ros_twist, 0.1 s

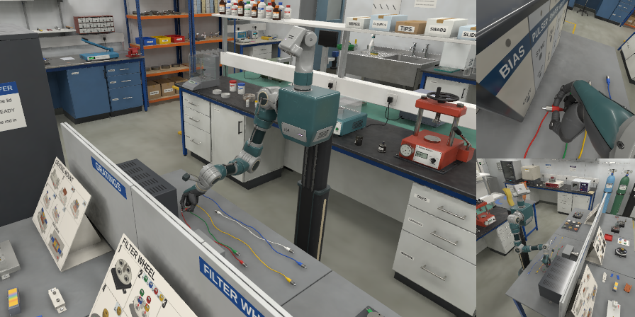R 495 -229 40, 38 14 -91, -8 -98 -19, 0, tips 16 36 106, 21 56 108, 7 45 63, -10 43 55, -22 42 50. Base. Camera 1210 961 946, -59 -69 -42, -77 64 1

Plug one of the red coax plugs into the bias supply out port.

twist: {linear: {x: 0.000, y: 0.000, z: 0.000}, angular: {x: 0.00, y: 0.00, z: 0.00}}
gripper: {position: 0.000}
thumb: {thumb_x: 0.000, thumb_y: 0.000, thumb_z: 0.000}
index: {index_x: 0.000, index_y: 0.000, index_z: 0.000}
middle: {middle_x: 0.000, middle_y: 0.000, middle_z: 0.000}
ring: {ring_x: 0.000, ring_y: 0.000, ring_z: 0.000}
little: {little_x: 0.000, little_y: 0.000, little_z: 0.000}
cmd_vel: {linear: {x: 0.000, y: 0.000}, angular: {z: 0.00}}
